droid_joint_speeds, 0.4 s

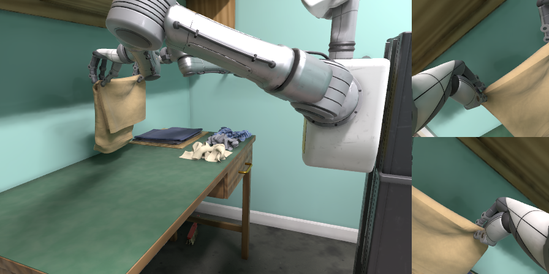R joints 90 49 -73 100 29 -67 82, 811 -80 1138, 57 3 -82, 82 5 57, 3, tips 16 37 134, 26 56 136, 2 57 136, -12 53 132. L joints 106 59 -99 106 31 -58 99, 796 137 1136, 57 -1 -82, -82 1 -57, 3, tips 16 -37 134, 26 -57 137, 5 -56 137, -11 -52 132. Torso joints 609. Base. Camera 81 860 1171, 40 -88 -25, -91 -40 -1

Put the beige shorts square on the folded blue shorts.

[0.00, -0.01, 0.00, 0.00, 0.00, 0.00, 0.00, 1.00, 0.000, 0.000, 0.000, 0.000, 0.000, 0.000, 0.000, 0.000, 0.000, 0.000, 0.000, 0.000, 0.00, 0.01, 0.00, 0.00, 0.00, 0.01, 0.00, 1.00, 0.000, 0.000, 0.000, 0.000, 0.000, 0.000, 0.000, 0.000, 0.000, 0.000, 0.000, 0.000, 0.000, 0.055, -0.283, -0.003]
